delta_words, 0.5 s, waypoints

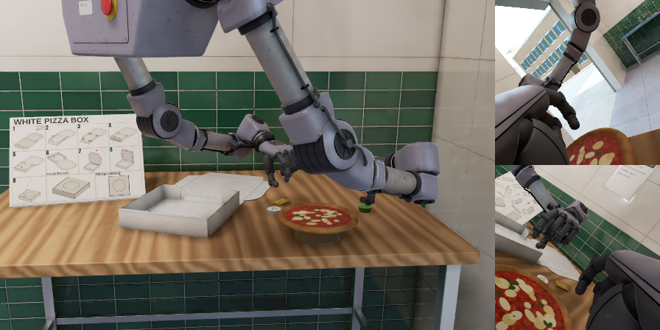R 274 368 1187, -25 88 40, -46 -47 75, 33, tips 15 13 111, 24 80 113, 5 44 74, -11 40 66, -27 38 59. L 99 370 1263, 24 88 -40, -46 47 75, 33, tips 15 -13 111, 24 -80 112, 5 -43 74, -11 -40 66, -27 -38 59. Base. Camera 506, 0 24 97, 100 0 0

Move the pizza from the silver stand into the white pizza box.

R down 32 close 1t500500500i500500500m500500500r500500501l500500499 L down 32 open 1t500500500i500500500m500500500r500501500l500500500 B500500500
